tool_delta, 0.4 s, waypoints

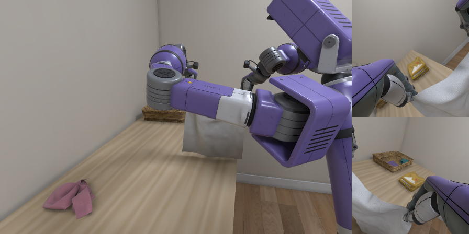R 272 240 970, -27 96 11, 2 -11 99, 0, tips 15 37 126, 20 49 125, 4 49 126, -13 47 121. L 61 214 1018, 1 98 20, -45 18 -87, 0, tips 11 -46 123, 22 -47 124, 4 -52 128, -13 -47 122. Base. Camera 1333, -1 30 95, 100 3 0

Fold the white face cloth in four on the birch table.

R509493497500484499500t503527489i500486494m501492495r500500500 L487507516493509476500t506482492i497512495m501510494
